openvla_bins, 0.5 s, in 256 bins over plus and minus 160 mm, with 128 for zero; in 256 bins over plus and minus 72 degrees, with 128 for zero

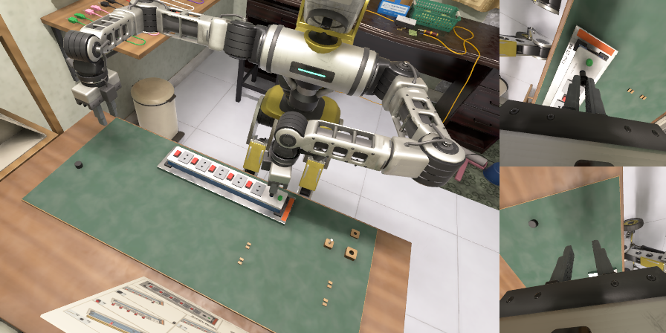R -397 -140 821, -11 62 78, 41 -69 60, 32. L 64 53 777, -11 62 78, -16 76 -63, 10. Base. Camera 728, 11 -62 -78

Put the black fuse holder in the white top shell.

128 128 128 128 128 128 74 128 132 134 128 128 128 0 128 128 128
